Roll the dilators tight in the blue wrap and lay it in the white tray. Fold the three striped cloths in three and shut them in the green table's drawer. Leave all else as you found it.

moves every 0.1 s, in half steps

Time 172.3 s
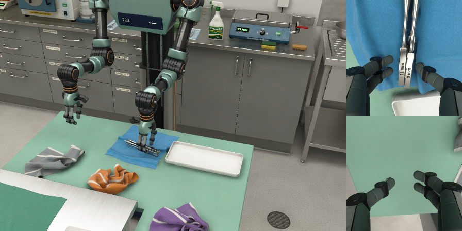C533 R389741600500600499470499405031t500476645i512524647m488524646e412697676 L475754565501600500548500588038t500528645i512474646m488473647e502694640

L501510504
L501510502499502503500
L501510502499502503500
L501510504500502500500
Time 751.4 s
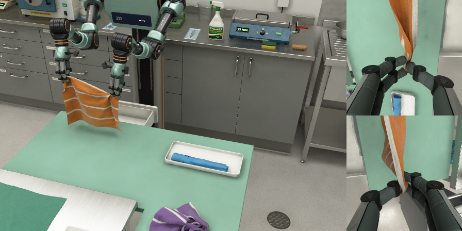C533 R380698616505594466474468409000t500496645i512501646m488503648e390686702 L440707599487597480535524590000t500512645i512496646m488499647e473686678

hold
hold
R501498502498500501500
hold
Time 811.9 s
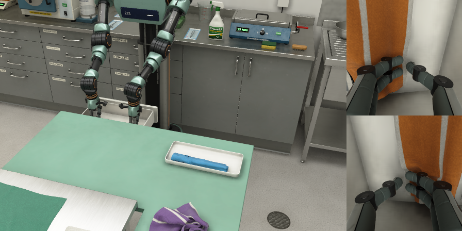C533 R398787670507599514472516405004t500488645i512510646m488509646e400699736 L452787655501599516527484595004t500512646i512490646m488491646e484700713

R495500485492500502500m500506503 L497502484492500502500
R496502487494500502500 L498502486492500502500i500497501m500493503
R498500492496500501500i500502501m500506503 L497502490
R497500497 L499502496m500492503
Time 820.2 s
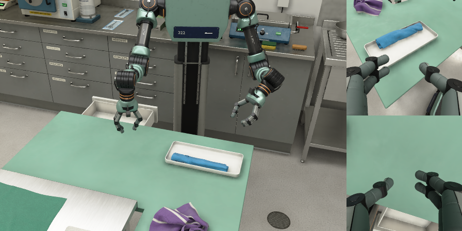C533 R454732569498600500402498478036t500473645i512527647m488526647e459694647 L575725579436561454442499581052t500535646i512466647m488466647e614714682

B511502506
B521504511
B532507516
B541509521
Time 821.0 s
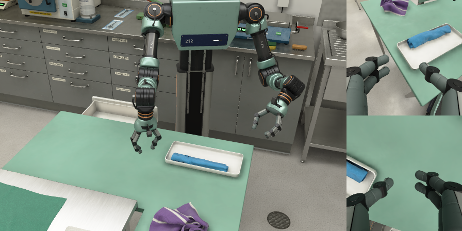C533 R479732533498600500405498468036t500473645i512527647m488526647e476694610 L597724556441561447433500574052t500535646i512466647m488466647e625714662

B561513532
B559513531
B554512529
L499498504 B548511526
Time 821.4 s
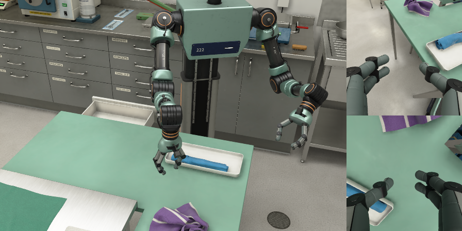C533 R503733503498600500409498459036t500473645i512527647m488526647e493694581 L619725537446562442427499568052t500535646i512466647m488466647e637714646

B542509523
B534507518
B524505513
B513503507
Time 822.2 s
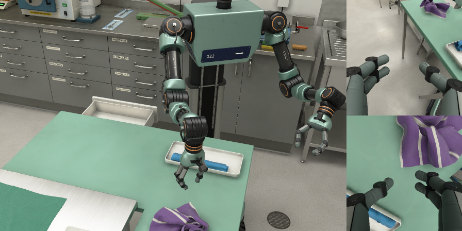C533 R519732488498600499411498454036t500473645i512527647m488526647e505695563 L633724529450561439423500563052t500535646i512466647m488466647e645714637

hold
hold
hold
hold
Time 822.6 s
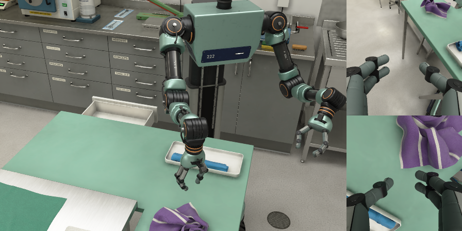C533 R520732487498600500411498454036t500473645i512527647m488526647e505694563 L634724527450561439423500563052t500535646i512466647m488466647e645714637

hold
hold
R498502500
R499506498
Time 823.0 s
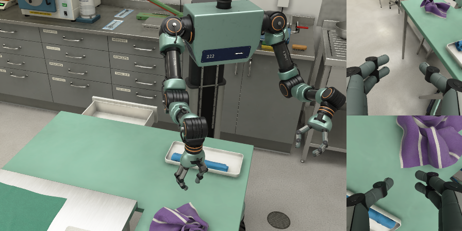C533 R519732487498600499411498454036t500473645i512527647m488526647e505694563 L633724528450561439423500563052t500535646i512466647m488466647e645714637

R496512493500498500500
R494520490
R493528488500498500500
R491534486498498500500
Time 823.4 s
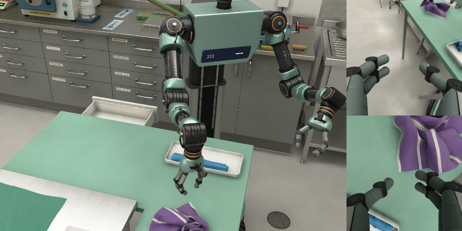C533 R519737485498600500412498453036t500473645i512527647m488526647e505693562 L633724528450561439423500563052t500535646i512466647m488466647e645714637

R493536486498496500500
R495538488
R496538493500496500500
R497538495
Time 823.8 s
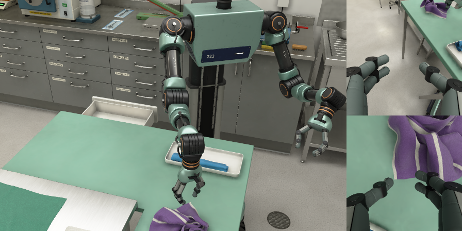C533 R517744482498600499413498451036t500473645i512527647m488526647e505691561 L633724528450561439423500563052t500535646i512466647m488466647e645714637

R498538500498498500500
R500538502
R499536504
R500526502
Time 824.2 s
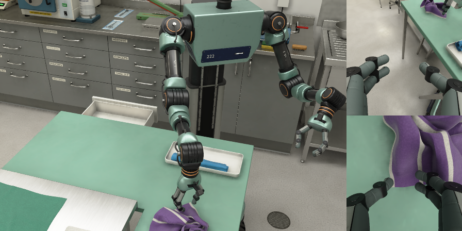C533 R517754481498600499414498450036t500473645i512527647m488526647e505691561 L633724528450561439423500563052t500535646i512466647m488466647e645714637

R500516502
R500508502
hold
hold
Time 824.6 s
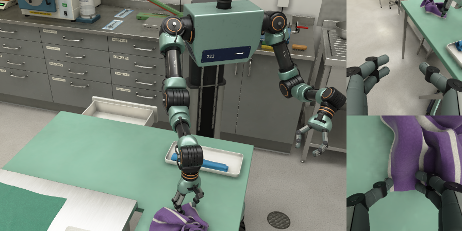C533 R517756481498600499414498450036t500473645i512527647m488526647e505691560 L633724528450561439423500563052t500535646i512466647m488466647e645714637

R499498504
hold
hold
R498500501
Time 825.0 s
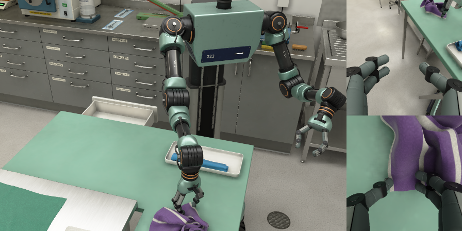C533 R517757481498600499414498450036t500473645i512527647m488526647e505691561 L633724528450561439423500563052t500535646i512466647m488466647e645714637

R498504501
R500504502
R499504504
R499506504
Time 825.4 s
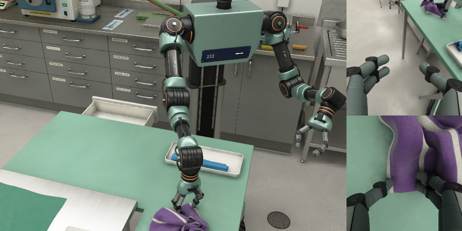C533 R517758481499600499414498450036t500473645i512527647m488526647e506691560 L633724528450561439423500563052t500535646i512466647m488466647e645714637

R499506504
hold
hold
Rt500499501
hold
Rt500498501
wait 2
Rt500501501i500497500m500497500
Rt500504500i500494500m500495500
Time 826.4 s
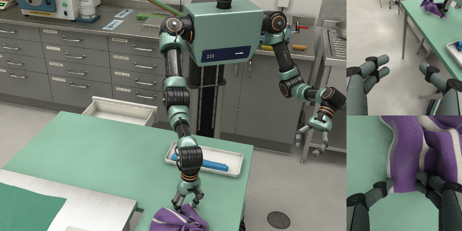C533 R517758481499600499414498450036t500473645i512527647m488526647e506690560 L633724528450561439423500563052t500535646i512466647m488466647e645714637

Rt500505500m500495500
Rt500505500i500494500m500495500
Rt500505500i500494500m500495500
R497506503t500504500i500494500m500495500
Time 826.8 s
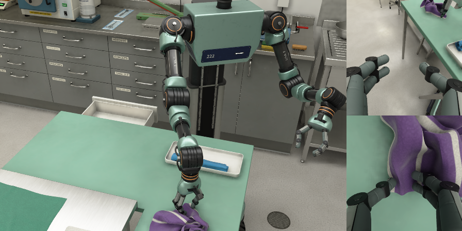C533 R517758481499600499414499450024t500479645i512519647m488520647e506690560 L634724528450561439423500563052t500535646i512466647m488466647e645714637

Rt500504500i500494500m500495500
Rt500504500i500494500m500495500
Rt500504501i500494500m500495500
Rt500504501i500494500m500495500
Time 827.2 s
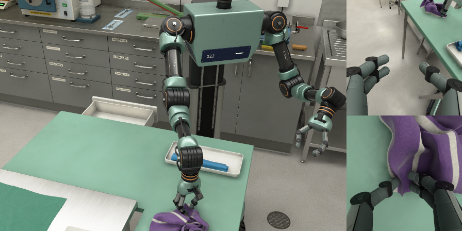C533 R517758481499600499414498450013t500483645i512513647m488515646e506690560 L634724528450561439423500563052t500535646i512466647m488466647e645714637

Rt500504500i500494499m500495500
Rt500505500i500494500m500495500
Rt500504500i500495500m500495500
Rt500504500i500495500m500495500
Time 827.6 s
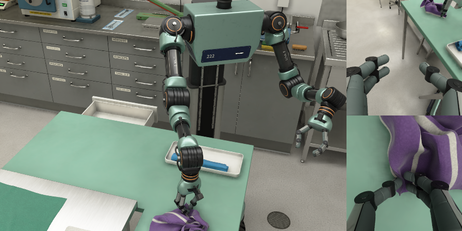C533 R517758481499600499414498450002t500488645i512507647m488510647e506690560 L634724528450561439423500563052t500535646i512466647m488466647e645714637

Rt500504500i500494499m500495500
Rt500505500i500494499m500495500
Rt500499500m500495500
Rt500499500m500494500
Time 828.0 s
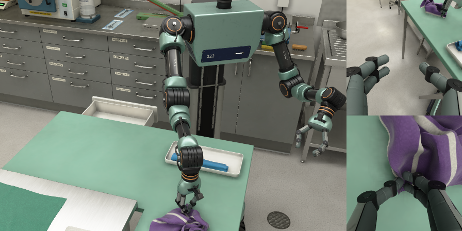C533 R517758481499600499414498450000t500490646i512505648m488506647e506690560 L634724528450561439423500563052t500535646i512466647m488466647e645714637

Rt500504498i500495498m500497498
Rt500515494i500489495m500491495
Rt500524488i500482490m500485491
Rt500527485i500479488m500482490
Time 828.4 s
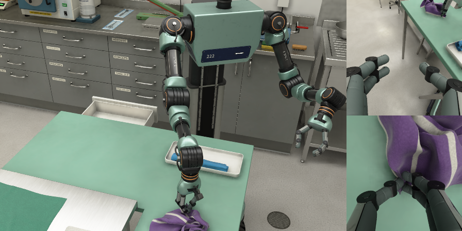C533 R517758481499600498414498450000t500492645i512503647m488502646e506691560 L634724528450561439423500563052t500535646i512466647m488466647e645714637

hold
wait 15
R499498504
R499496504
R499488504
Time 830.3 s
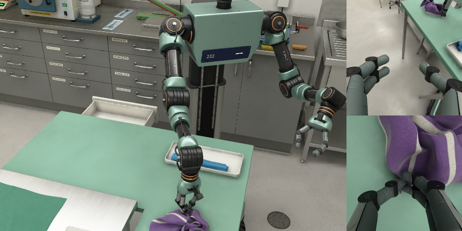C533 R517757481498600499414498450000t500493645i512503647m488502646e506691560 L633724528450561439423500563052t500535646i512466647m488466647e645714637

R499476506
R499462506498498500500
R499452504496496499500
R500444500494494499500
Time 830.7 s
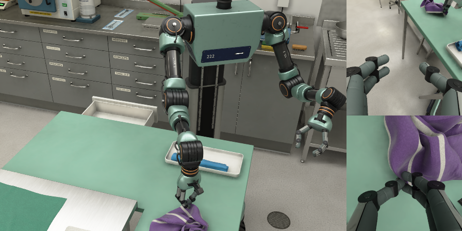C533 R517752481499600498414498449000t500493645i512503647m488502646e505693562 L633724528450561439423500563052t500535646i512466647m488466647e645714637

R502442500492490498500
R504440501488488497500
R506440499488488497500
R507440497488488497500
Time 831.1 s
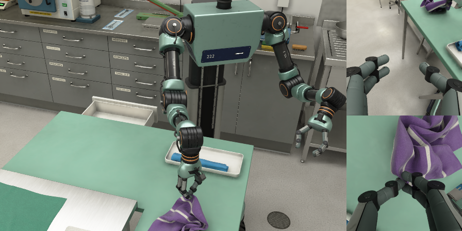C533 R518740481501600491418495443000t500493645i512503647m488502646e503695564 L633724528450561439423500563052t500535646i512466647m488466647e645714637

R507440497488488497500
R505442497488488497500
R505444497488488497500
R505444497488488497500
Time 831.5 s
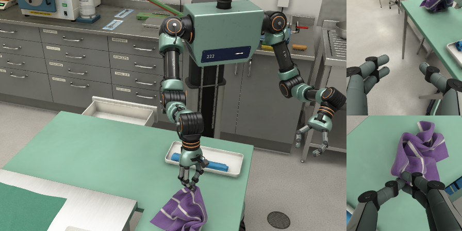C533 R519726479504598482424491436000t500493645i512503647m488502646e502696564 L633724528450561439423500563052t500535646i512466647m488466647e645714637

R505446497488488497500
R503448497488486499500
R502450499487484503500
R502452499485484505500
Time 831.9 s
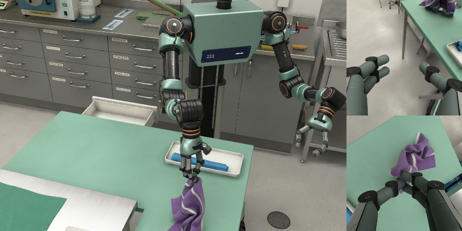C533 R520717478507596474430486430000t500493645i512503647m488502646e501695563 L633724528450561439423500563052t500535646i512466647m488466647e645714637

R502454499485484505500
R502454499485484503500
R500454498485484503500
R500456498485486503500
